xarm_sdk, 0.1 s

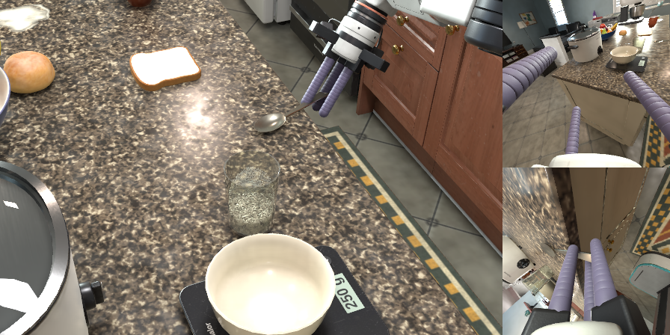R 404 -816 -8, 59 19 -79, -50 -68 -54, 24. L 609 32 229, 57 -81 -12, -82 -57 0, 116. Camera 902 75 735, -29 -69 -66, -92 38 1
right.set_servo_cartesian([403.6, -815.5, -8.4, -145.6, -17.9, -48.0])
right.set_gripper_position(178)
left.set_servo_cartesian([608.9, 32.2, 228.8, -179.5, -83.0, -55.6])
left.set_gripper_position(850)

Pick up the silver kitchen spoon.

right.set_servo_cartesian([405.5, -814.2, 7.2, -145.9, -17.7, -47.9])
right.set_gripper_position(0)
left.set_servo_cartesian([608.8, 32.1, 229.0, -179.2, -83.0, -55.9])
